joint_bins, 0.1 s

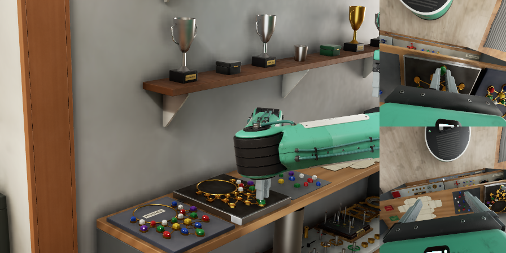R joints 111 41 -82 126 -64 98 -93, 402 -135 313, 0 0 -100, 0 100 0, 110. L joints 78 54 -88 112 80 -85 59, 534 261 52, 1 0 -100, -1 100 0, 13. Torso joints 591. Camera -387 1483 671, 68 -68 -27, -71 -71 2

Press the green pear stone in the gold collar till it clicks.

128 128 128 128 128 128 128 255 128 128 128 128 128 128 128 1 128
